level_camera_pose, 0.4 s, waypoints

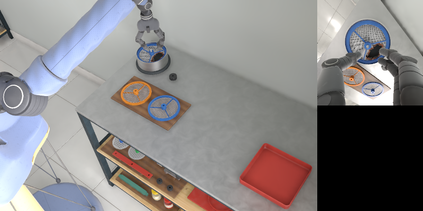R -197 1319 1562, 0 100 0, 100 0 2, 48, tips 0 -36 176, 15 34 178, -15 34 178. Base. Camera 1458, -9 75 65, 99 12 0
R451830641500600500600500502048t500500500i500500500m500500500 B500500500

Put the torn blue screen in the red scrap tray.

R448830644500600500600500503048m500499500
